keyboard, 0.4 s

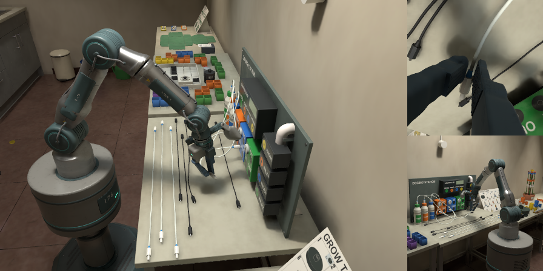R 29 767 884, 17 98 3, 79 -16 60, 11. Base. Camera 849, 0 56 83, 100 -1 0

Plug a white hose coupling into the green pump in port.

> d15 r6 w13 k1 q16 j1 x11
